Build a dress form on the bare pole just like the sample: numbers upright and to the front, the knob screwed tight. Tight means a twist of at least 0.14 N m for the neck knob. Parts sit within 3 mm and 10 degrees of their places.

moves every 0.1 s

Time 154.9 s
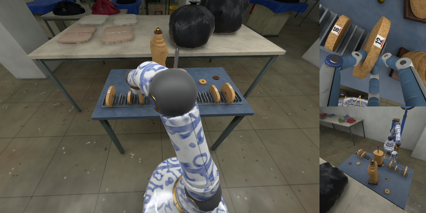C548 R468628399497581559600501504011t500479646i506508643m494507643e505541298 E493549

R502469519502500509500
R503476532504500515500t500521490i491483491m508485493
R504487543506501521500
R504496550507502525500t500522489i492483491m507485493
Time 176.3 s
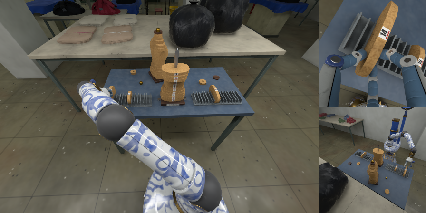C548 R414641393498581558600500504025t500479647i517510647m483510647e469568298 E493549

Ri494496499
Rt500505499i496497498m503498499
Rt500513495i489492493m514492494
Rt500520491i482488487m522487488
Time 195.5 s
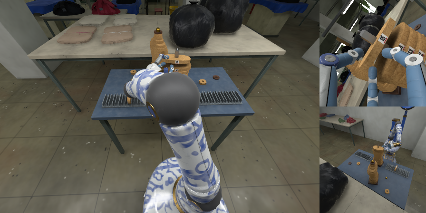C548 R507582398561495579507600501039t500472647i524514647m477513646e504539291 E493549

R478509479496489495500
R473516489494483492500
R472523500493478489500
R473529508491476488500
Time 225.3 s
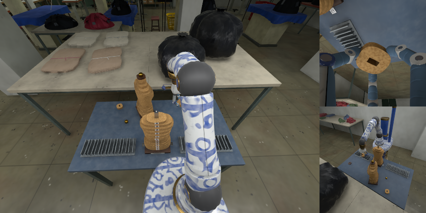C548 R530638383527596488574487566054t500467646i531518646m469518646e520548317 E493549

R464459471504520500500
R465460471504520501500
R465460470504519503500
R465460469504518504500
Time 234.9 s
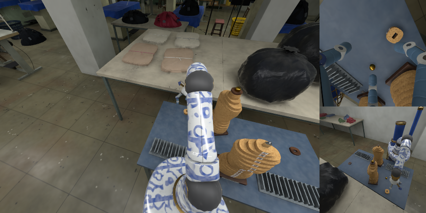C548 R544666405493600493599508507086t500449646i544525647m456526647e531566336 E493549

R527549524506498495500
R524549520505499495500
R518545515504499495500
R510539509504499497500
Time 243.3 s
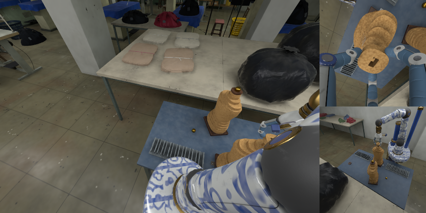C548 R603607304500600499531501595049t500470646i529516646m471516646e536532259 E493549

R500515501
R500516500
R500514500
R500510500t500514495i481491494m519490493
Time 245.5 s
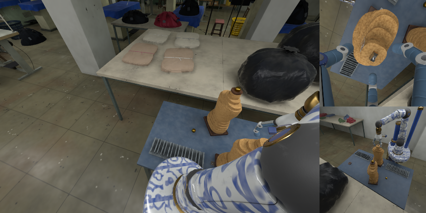C548 R603608304500600499531501595078t500453646i541524646m460523647e536532259 E493549

R500468500
R500473500
R499481500
R500490500
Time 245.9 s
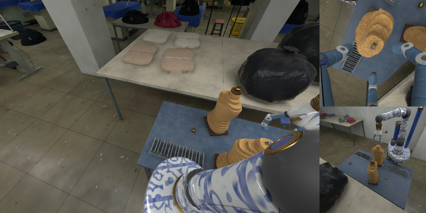C548 R603597304501600499531500595078t500453646i541524646m460523647e536532258 E493549

hold
hold
hold
hold
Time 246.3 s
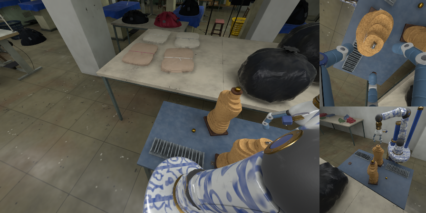C548 R603596304500600499531501595078t500453646i541524646m460523647e536532258 E493549

B496497498
B490493493
R501500499 B482487488
B475482484
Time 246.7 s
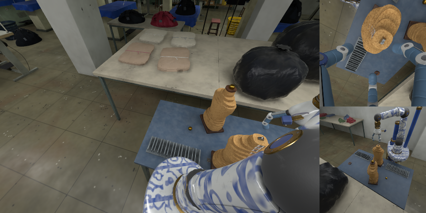C548 R603596304500600499531501595078t500453646i541524646m460523647e535532259 E493549

B470479481
B466476478
B464474477
B463473476
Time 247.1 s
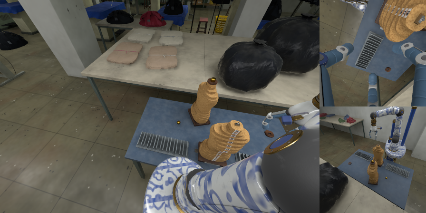C548 R603596304500600499531501595078t500453646i541524646m460523647e534532260 E493549

B463474476
B465475478
B469478480
B474482483
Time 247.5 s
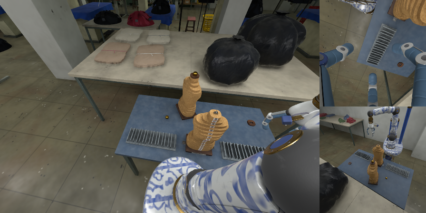C548 R603596304500600499531501595078t500453646i541524646m460523647e534532259 E493549

B481486488
B488491493
hold
hold
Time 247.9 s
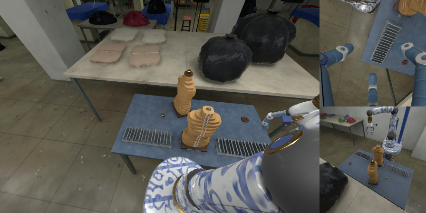C548 R603596304500600499531501595078t500453646i541524646m460523647e536532258 E493549

hold
hold
hold
hold
B500499499
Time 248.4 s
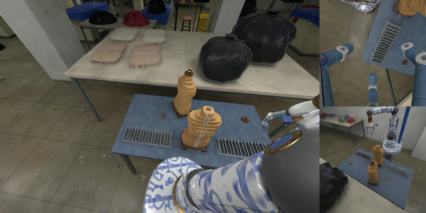C548 R603596304500600499531501595078t500453646i541524646m460523647e536532258 E493549

B501493496
B502482490
B503470483
B504461477
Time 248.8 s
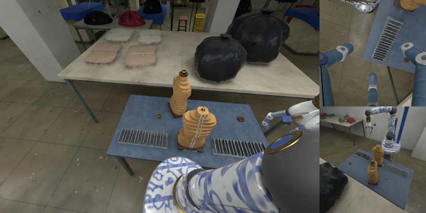C548 R603596304501600499531501595078t500453646i541524646m460523647e536532258 E493549

B504455472
B505451470
B505450471
B504453472
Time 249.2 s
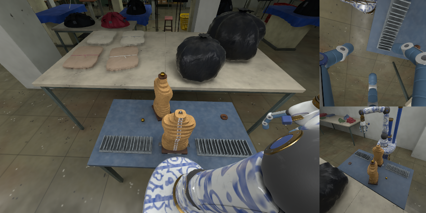C548 R603596304500600499531501595078t500453646i541524646m460523647e536532258 E493549

B504459475
B504468481
B502478487
hold
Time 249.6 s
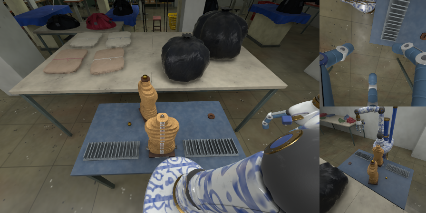C548 R603596304500600499531501595078t500453646i541524646m460523647e536532258 E493549

hold
hold
hold
hold
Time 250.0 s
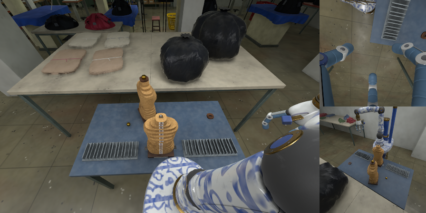C548 R603596304500600499531501595078t500453646i541524646m460523647e536532258 E493549

hold
R500505509499498500500t500498500i502501500m498501500
R500512520498496500500t500496500i504502500m496502500
R499521534497493499500
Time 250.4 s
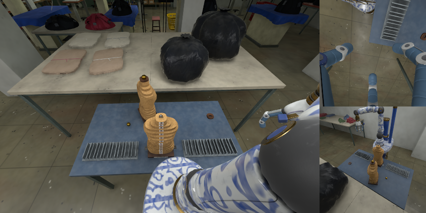C548 R603598308500600498528502596081t500451646i542524646m458524647e537531262 E493549

R498528545496491499500i502501500
R498533551496490499500
R499535553497489499500
R499536553499488499500
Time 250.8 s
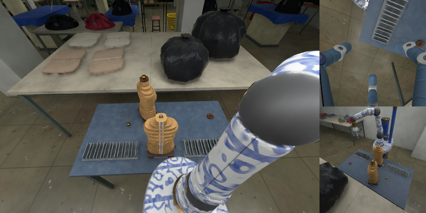C548 R602612329502600491514508599085t500449646i544525646m456525647e540533283 E493549

R499538552499488499500
R499539552500487500500
R500540551500487500500
R500540550501488501500
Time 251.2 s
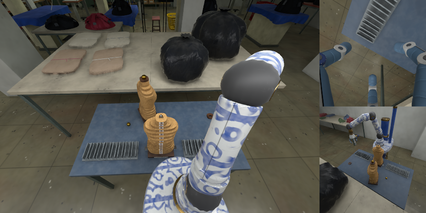C548 R602629351504599489495511599085t500449646i544525646m456525647e543541306 E493549

R500541549502488501500
R501542548502487501500
R501543547502487501500
R501544547503488501500
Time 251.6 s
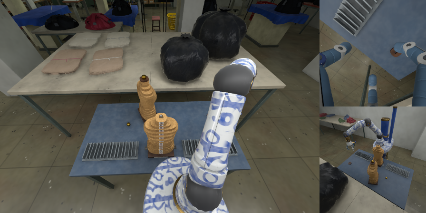C548 R602648372503599490476510597085t500449646i544525646m456525647e549554323 E493549

R500544546504488502500
R500546544504487502500
R500547542505487501500
R499549540505489501500
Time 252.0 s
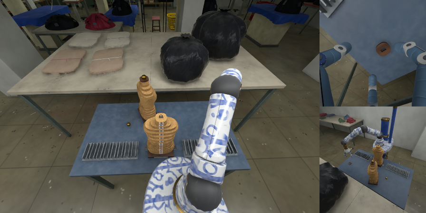C548 R602668391502600495458506591085t500449646i544525646m456525647e555571336 E493549

R499549536505490501500
R501546526504492501500
R501539515503495501500
R500527507
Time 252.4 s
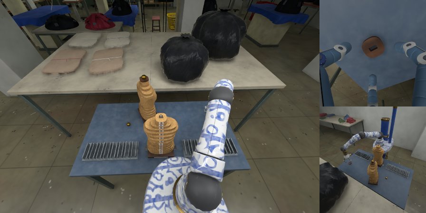C548 R601688403500600498448501585085t500449646i544525646m456525647e561590343 E493549

R501516503
hold
R500501500
hold
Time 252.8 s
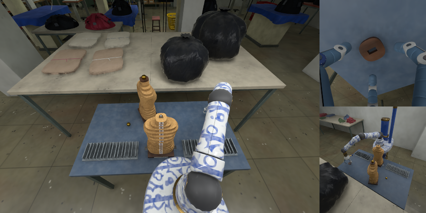C548 R601692404500600499448500585085t500449646i544525646m456525647e561592344 E493549

R500500500
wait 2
R501500500
R502500500
hold
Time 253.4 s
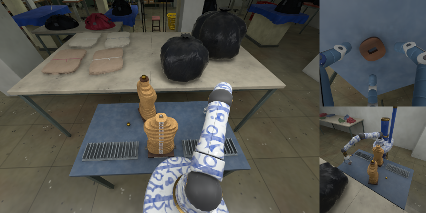C548 R602693404500600500448500585085t500449646i544525646m456525647e562593343 E493549

hold
hold
R499504498
R498510496501501499500
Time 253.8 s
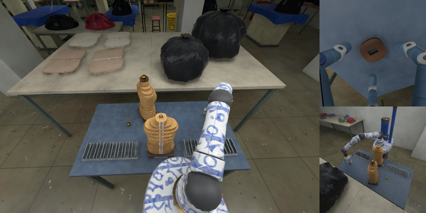C548 R602694403500600500448500585085t500449646i544525646m456525647e562593344 E493549

R498513497
R499512499500501500500
R500508501
hold
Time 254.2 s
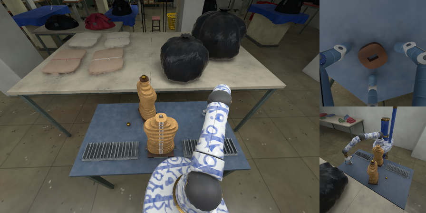C548 R601698403500600500449500586085t500449646i544525646m456525647e562595344 E493549

hold
hold
R500501500
R500503500
R500505500
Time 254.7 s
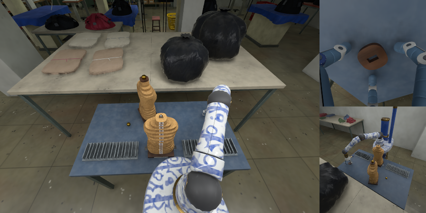C548 R601699403500600500449500586085t500449646i544525646m456525647e562595344 E493549

R500505500
R500505500
R500500500
hold
